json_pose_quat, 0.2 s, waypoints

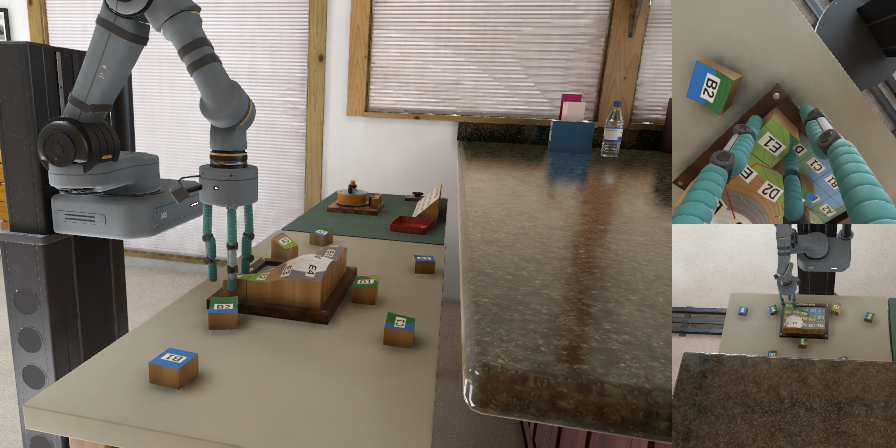R 356 -137 51, 0 1 -100, -100 0 0, 52. Base. Camera 726 -951 361, -21 95 -23, 97 22 4
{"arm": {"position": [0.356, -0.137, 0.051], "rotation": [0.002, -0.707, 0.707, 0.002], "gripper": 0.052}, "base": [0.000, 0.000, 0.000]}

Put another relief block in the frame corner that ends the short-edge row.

{"arm": {"gripper": 0.067}}
